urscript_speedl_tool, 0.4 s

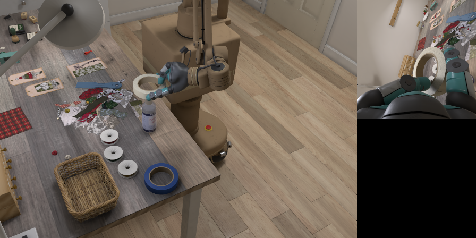R -54 717 980, -96 21 20, 20 98 -4, 83, tips 0 17 94, 59 34 124, -62 36 124. Camera 965, 2 68 74, 100 -3 0

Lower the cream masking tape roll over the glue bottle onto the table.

speedl(in_tool([0.002, 0.144, 0.027, 0.00, 0.00, 0.00]), a=5)
rq_move(124)
set_thumb([0.000, 0.000, 0.000])
set_index([0.000, 0.000, 0.000])
set_middle([0.000, 0.000, 0.000])
